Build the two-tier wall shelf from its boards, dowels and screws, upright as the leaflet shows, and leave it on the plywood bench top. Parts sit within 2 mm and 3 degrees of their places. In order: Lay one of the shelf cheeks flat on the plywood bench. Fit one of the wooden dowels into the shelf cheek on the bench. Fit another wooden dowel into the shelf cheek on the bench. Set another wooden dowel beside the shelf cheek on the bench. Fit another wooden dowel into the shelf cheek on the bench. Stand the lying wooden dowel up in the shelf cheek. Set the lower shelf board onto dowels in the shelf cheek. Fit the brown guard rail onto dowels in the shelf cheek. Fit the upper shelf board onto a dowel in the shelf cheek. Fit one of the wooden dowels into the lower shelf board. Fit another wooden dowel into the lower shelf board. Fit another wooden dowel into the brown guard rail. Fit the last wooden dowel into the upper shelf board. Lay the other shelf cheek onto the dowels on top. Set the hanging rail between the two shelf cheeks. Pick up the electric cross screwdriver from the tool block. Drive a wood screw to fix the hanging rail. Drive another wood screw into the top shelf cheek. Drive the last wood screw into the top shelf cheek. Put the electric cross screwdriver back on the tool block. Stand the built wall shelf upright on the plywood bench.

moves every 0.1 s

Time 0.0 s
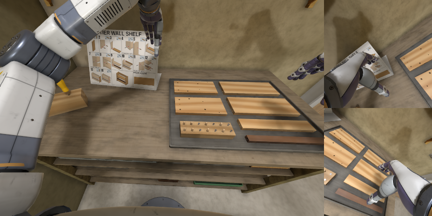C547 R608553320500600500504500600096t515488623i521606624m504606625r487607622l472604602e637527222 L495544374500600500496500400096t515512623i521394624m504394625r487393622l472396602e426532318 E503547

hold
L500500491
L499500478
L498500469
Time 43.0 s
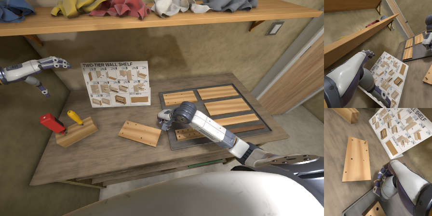C552 R500646331497599489431506572000t518535606i519554607m507544568r490541561l478540555e591621282 L393580346540584536438554443096t515531612i521376612m504376613r487375609l471379588e363568238 E486552

R450504504497488502500m500500498r500501498l500500499
R450504503499490502500t499504499l500501498
R449504501501491501500t500504499m500500498r500501498
R450504499503493501500i500496498
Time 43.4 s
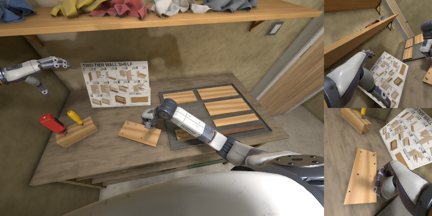C552 R479648332497599488421505561000t517535606i519554608m507544566r490542558l478541553e574624291 L393579346540584536438554443096t515531612i521376612m504376613r487375609l471379588e363568238 E486552

R450503497504494501500
R450504495506495501500
R451505495507495501500
R452507495507495501500
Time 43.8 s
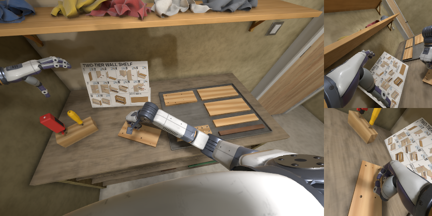C552 R458650330497600496416500555000t517535606i519554608m507544565r490543558l478541553e557625294 L393579346540584536438554443096t515531612i521376612m504376613r487375609l471379588e363568239 E486552

R456507495507496501500
R461507495506497502500
R470508496505498502500
R478509497504498501500
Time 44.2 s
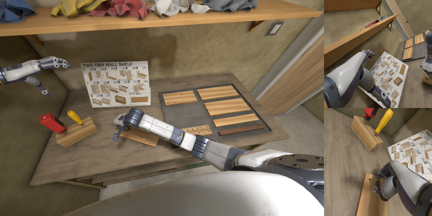C552 R443653329496600503414495551000t517535606i519554608m507544565r490543558l478541553e545625293 L393580346540584536438554443096t515531612i521376612m504376613r487375609l471379588e363568239 E486552

R486511498503498501500
R493513499
R498513499
hold
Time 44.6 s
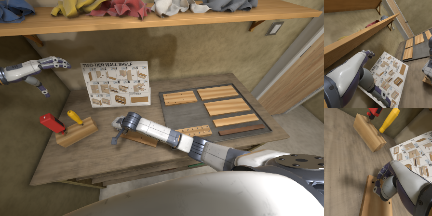C552 R440658328495600505413493549000t517535606i519554608m507544565r490543558l478541553e542625292 L393579346540584536438554443096t515531612i521376612m504376613r487375609l471379588e363568238 E486552

hold
hold
R500504500
R500507500
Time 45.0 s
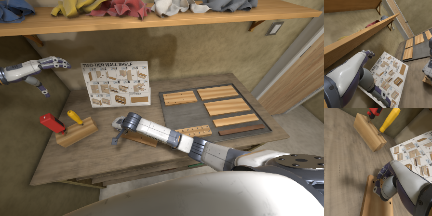C552 R440658328495600505413493549000t517535606i519554608m507544565r490543558l478541553e542625291 L393579346540584536438554443096t515531612i521376612m504376613r487375609l471379588e363568239 E486552

R500509499
R500509500
R500506500
hold
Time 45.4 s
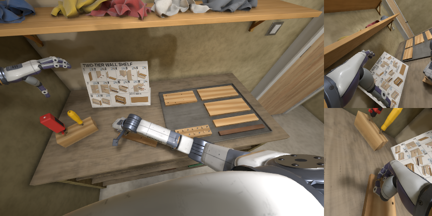C552 R440661328495600505413493549000t517535606i519554608m507544565r490543558l478541553e542626291 L393579346540584536438554443096t515531612i521376612m504376613r487375609l471379588e363568239 E486552

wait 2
Rt500502499i501497499m500500499
Rt500501500i500499500m500500499
Rt500499500i500501500m500500501
Rt500497500i499503499m500500501
Rt500494501i499505500
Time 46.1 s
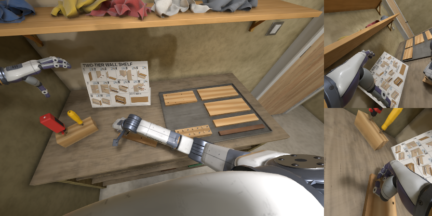C552 R440661328495600505413493549002t517533606i519556607m507544565r490543558l478541553e542626290 L393579346540584536438554443096t515531612i521376612m504376613r487375609l471379588e363568239 E486552

Rt500492501i499511500m500500502r500498503l501498502
Rt500498500i499508500m500501504r500498504l500499504
Rm500500506r500499502
R500498500m500500506r500500502l500500503
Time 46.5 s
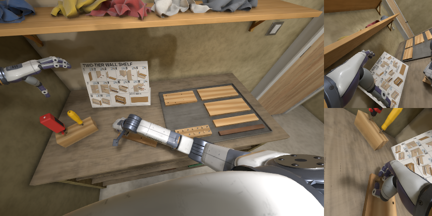C552 R440661328495600505413493549010t517529606i518565607m507544571r490541561l478540556e542626290 L393579346540584536438554443096t515531612i521376612m504376613r487375609l471379588e363568239 E486552

R500489500m499499504r500500502
R502479500i500499500l500500502
R513471500499500500500m500500501r500500502
R527470501497501499500m500500501r500500502
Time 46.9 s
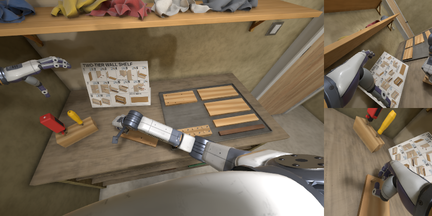C552 R444652328495600504413493550009t517530606i518564608m506544573r490541564l478540558e544625292 L393580346540584536438554443096t515531612i521376612m504376613r487375609l471379588e363568239 E486552

R541479502495501499500r500500502
R549491502494500499500r500500502l501499501
R553498503494500499500
R554500502495500499500
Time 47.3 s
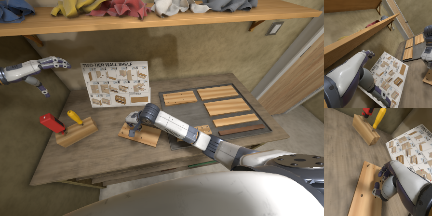C552 R464648329496600497414498551009t517530606i518564608m506543574r490541566l479539559e559625293 L393579346540584536438554443096t515531612i521376612m504376613r487375609l471379588e363568238 E486552

R553500502496499500500
R553501501496499500500
R554500501497500499500
R553500499
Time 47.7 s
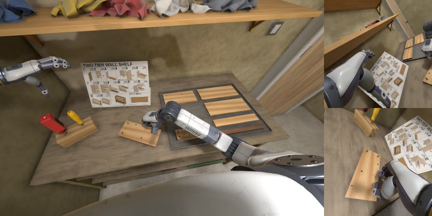C552 R486648329496600493414500550009t517530606i518564608m506543574r490541566l479539559e579623290 L393579346540584536438554443096t515531612i521376612m504376613r487375609l471379588e363568238 E486552

R552499498499501499500
R552499496
R553498494501502499500
R552498492502503499500
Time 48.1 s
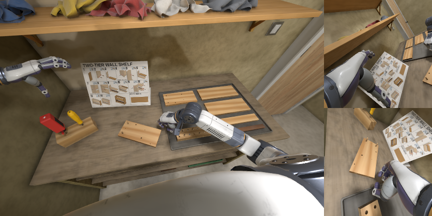C552 R508648327497600494415501552009t517530606i518564608m506543574r490541566l479539559e600616283 L393579346540584536438554443096t515531612i521376612m504376613r487375609l471379588e363568238 E486552

R551497491503503498500
R549497490503503498500
R544499490504503498500
R536503491503503498500
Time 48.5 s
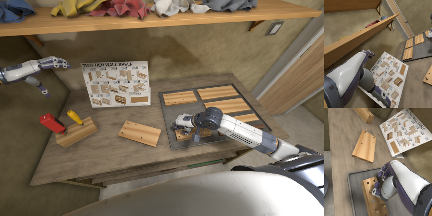C552 R527647324499600499417500556009t517530606i518564608m506543574r490541566l479539559e619602273 L393579346540584536438554443096t515531612i521376612m504376613r487375609l471379588e363568239 E486552

R525511494
R514517497501501499500
R505514499
hold
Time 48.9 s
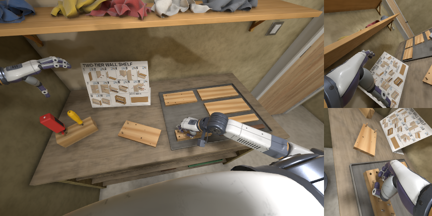C552 R533652322500600500418500557009t517530606i518564608m506543574r490541566l479539559e624597268 L393579346540584536438554443096t515531612i521376612m504376613r487375609l471379588e363568238 E486552

hold
hold
R500505499
R500509499
R500511499
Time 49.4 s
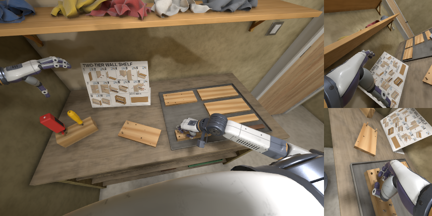C552 R533654322500600500418500557009t517530606i518564608m506543574r490541566l479539559e623598267 L393579346540584536438554443096t515531612i521376612m504376613r487375609l471379588e363568239 E486552

R500510500
R500510500
R500509499
R500506499
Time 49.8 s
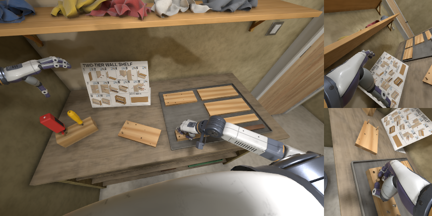C552 R533658322500600500418500557009t517530606i518564608m506543574r490541566l479539559e623599266 L393579346540584536438554443096t515531612i521376612m504376613r487375609l471379588e363568239 E486552

hold
hold
hold
Rt501505500i501495500
hold
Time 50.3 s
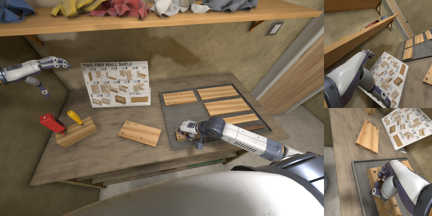C552 R533658322500600500418500557005t517532606i518562608m506543574r490541566l479539559e622600266 L393579346540584536438554443096t515531612i521376612m504376613r487375609l471379588e363568239 E486552

Ri500495500
Rt500502500i500495500
Ri500495500
Rt500501500i501495500
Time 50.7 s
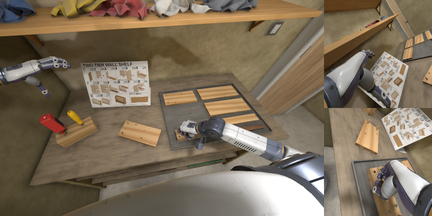C552 R533658322500600500418500557000t518535606i519556608m506543574r490541566l479539559e622600266 L393579346540584536438554443096t515531612i521376612m504376613r487375609l471379588e363568239 E486552

Rt500502500i501495500
Rt500503500i500500499
Rt500500499i500498499
Rt500502497i500496497m500500497r500500497l500500498
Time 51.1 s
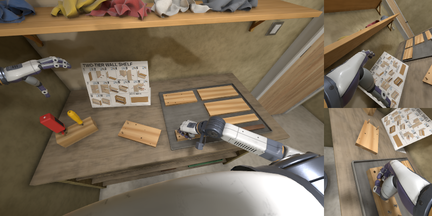C552 R533658322500600500418500557000t518536606i519555608m506543574r490541566l479539559e622600266 L393579346540584536438554443096t515531612i521376612m504376613r487375609l471379588e363568239 E486552

R500499500t500502498
R500495500t500503499m500500497r500500497l501500497
R500491500i501496498m500500497r500500497
R500488500m500500497l501501498
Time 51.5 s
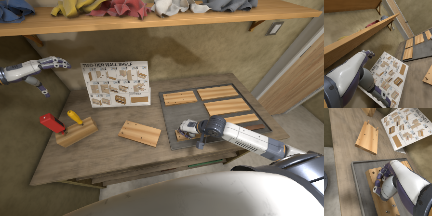C552 R533656322500600500418500557000t518536606i519554608m506544570r490540562l479539556e623599266 L393579346540584536438554443096t515531612i521376612m504376613r487375609l471379588e363568238 E486552

R500486500m500500497r500500497l500500498
R500483500
R499481501499500500500m500500497r500501497l500500498
R497478501
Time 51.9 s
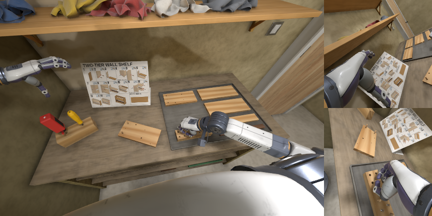C552 R532649322500600500418500557000t518536606i519554608m506544566r491541559l479540554e624596268 L393579346540584536438554443096t515531612i521376612m504376613r487375609l471379588e363568239 E486552

R486483503498499500500
R469492505496497500500m500501499r499501499l500501499
R455501507494495500500
R449505508493494500500
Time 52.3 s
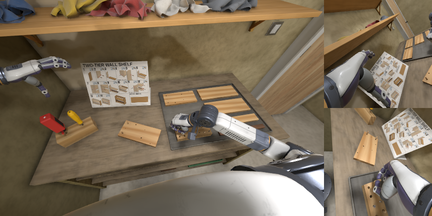C552 R519646324500600493415504553000t518536606i519554608m506544565r490542558l478541553e615605276 L393579346540584536438554443096t515531612i521376612m504376613r487375609l471379588e363568239 E486552

R449507508494495500500
R450508506496496500500
R450507503499497500500
R450507500502499501500
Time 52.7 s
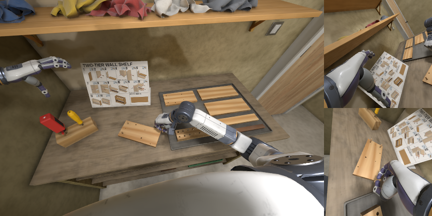C552 R498649326501599489412506548000t518536606i519554608m506545565r490542558l478541553e594617287 L393579346540584536438554443096t515531612i521376612m504376613r487375609l471379588e363568239 E486552

R450506497505500502500
R451506493507501503500
R455505491508501503500
R462505490508501503500
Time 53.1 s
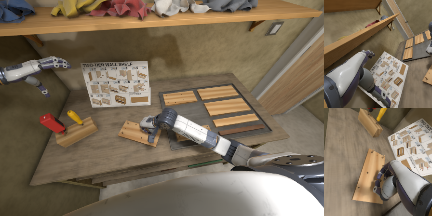C552 R478651323497600498413499549000t517536606i519554608m506545565r490542558l478541553e578624287 L393580346540584536438554443096t515531612i521376612m504376613r487375609l471379588e363568239 E486552

R470506491507501502500t501504498
R477508493506501502500
R485510497
R493514498502500501500
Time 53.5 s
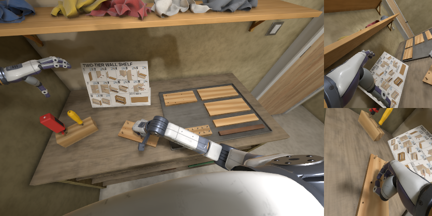C552 R470655321495600505414494550000t518536606i519554608m506545565r490542558l478541553e570628284 L393579346540584536438554443096t515531612i521376612m504376613r487375609l471379588e363568239 E486552

R498512500
hold
R501502500
hold
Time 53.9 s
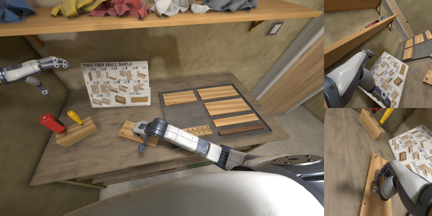C552 R470658321495600505413493550000t518536606i519554608m506545565r490542558l478541553e570629283 L393579346540584536438554443096t515531612i521376612m504376613r487375609l471379588e363568239 E486552

R500500500
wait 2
R499501499506500503500
R499503498511500506500
R500505497509500505500
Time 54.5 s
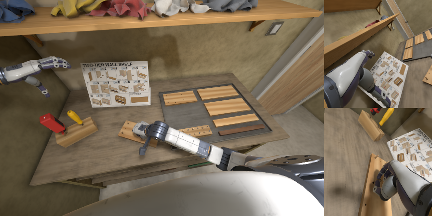C552 R469658321491599513414486549000t518536606i519554608m506545565r490542558l478541553e572629280 L393580346540584536438554443096t515531612i521376612m504376613r487375609l471379588e363568238 E486552

R500506498i500497499
R500505500t500503499i500498499m500500501r500500501
R499503501501500500500m500500502l500500501
Rr500500502
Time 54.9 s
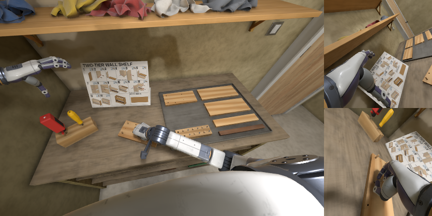C552 R469660321489598517414482548000t518536606i519555608m506544566r490542558l478541553e573630278 L393579346540584536438554443096t515531612i521376612m504376613r487375609l471379588e363568238 E486552

Rt501502499m500499502l501500502
hold
R500500500t500501499i500499499l501500500
Rt499500500i500500501m500501499r500500499l499500499
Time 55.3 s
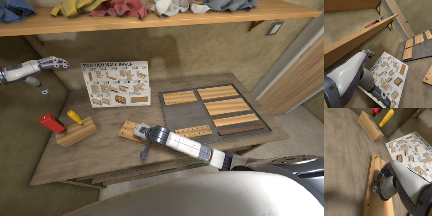C552 R469660321489598517414482548000t518536606i519555608m506543567r490542560l479541554e573630278 L393579346540584536438554443096t515531612i521376612m504376613r487375609l471379588e363568239 E486552

Rt500498500i500502500
Rt500495501i500505500
Rt500493501i499509499m500500502r500500502l501500501
Rt500496500r500500503l501499504
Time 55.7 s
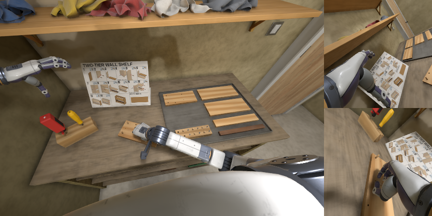C552 R469660321489598517414482548005t518531607i519560608m506544567r490542559l478541554e573630278 L393579346540584536438554443096t515531612i521376612m504376613r487375609l471379588e363568239 E486552

Rm500500505r500501503
Rm500500505r500500502l501499504
R500494500m500499505r500500502
R500485500
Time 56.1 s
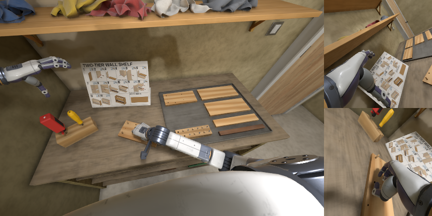C552 R469659321489598517414482548009t518530606i518564608m506544573r490542563l479539559e573630278 L393579346540584536438554443096t515531612i521376612m504376613r487375609l471379588e363568239 E486552

R505475502498501500500r500500502l500500501
R514469506496503499500r500499501
R527474511493505497500r500499501
R538487515491507497500r500499501
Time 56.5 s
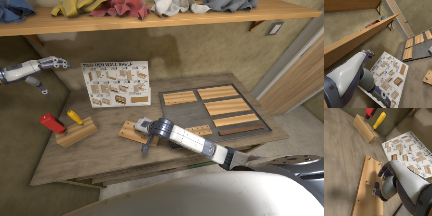C552 R475649323491599512416486552009t518530606i518564608m506543574r490541565l479539559e576628282 L393579346540584536438554443096t515531612i521376612m504376613r487375609l471379588e363568239 E486552

R544497516490508497500
R547502515490509497500r500499501
R547502513492510498500
R548501510494511498500
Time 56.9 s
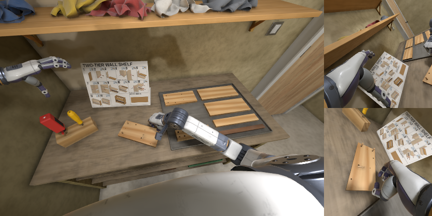C552 R494648329495600500423496564009t518530606i518564608m506543574r490540566l479539559e588623282 L393579346540584536438554443096t515531612i521376612m504376613r487375609l471379588e363568238 E486552

R548500506495512498500
R549498504497513498500
R548497501500513498500
R548497499502513498500
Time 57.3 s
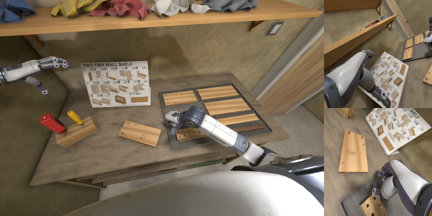C552 R514647331497600496436501577009t518530606i518564608m506543574r490540566l479539559e602617275 L393579346540584536438554443096t515531612i521376612m504376613r487375609l471379588e363568238 E486552

R544498497502512498500
R538500497502511498500
R527506498502508498500
R516514499501505499500
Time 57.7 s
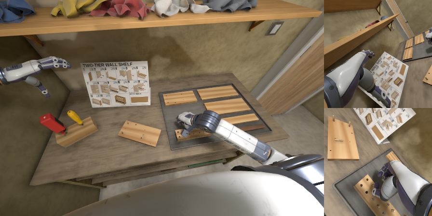C552 R530648330499600500448500586009t518530606i518564608m506543574r490540566l479539559e613610266 L393579346540584536438554443096t515531612i521376612m504376613r487375609l471379588e363568239 E486552

R507516499
R502509500
R500503500500500499500
hold
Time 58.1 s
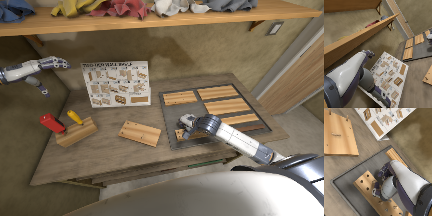C552 R532652330500600500450500587009t518530606i518564608m506543574r490540566l479539559e614610264 L393579346540584536438554443096t515531612i521376612m504376613r487375609l471379588e363568238 E486552

hold
R500504500
R500508500
R500510500
